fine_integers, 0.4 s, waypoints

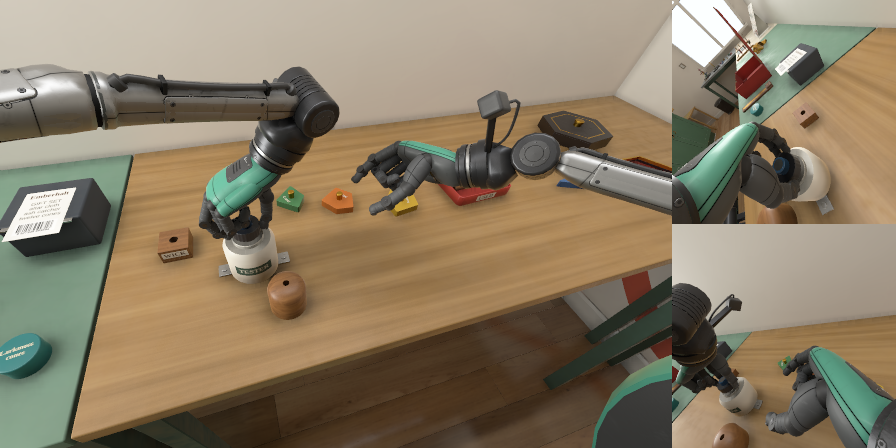R 476 -192 971, -2 82 -57, 100 2 -1, 39, tips 15 9 125, 15 84 126, 6 44 74, -10 40 66, -22 39 59. L 498 0 922, 0 -2 -100, -3 -100 2, 39, tips 16 -20 124, 23 -73 125, 6 -74 124, -10 -40 65, -21 -39 59. Base. Head -17 39. Camera 142 -25 1283, 65 -23 -73, -29 -96 4
47561,-19190,97087,-16316,-16481,-8377,3931,1465,942,12452,1473,8388,12562,625,4357,7401,-994,3994,6559,-2165,3910,5941,49756,-4,92160,31231,-420,-66,3905,1571,-1956,12437,2338,-7330,12506,600,-7392,12450,-953,-4015,6495,-2118,-3906,5883,0,0,0,-2983,6810

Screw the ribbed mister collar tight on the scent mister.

47505,-19158,97127,-16314,-16483,-8381,3940,1490,888,12453,1475,8407,12563,617,4351,7373,-996,3998,6545,-2142,3911,5944,49785,26,92118,29377,-10341,43,2208,1605,-3469,12105,2335,-6703,12386,600,-6681,12334,-950,-4014,6040,-2008,-4008,5450,-13,39,2,-2991,6808
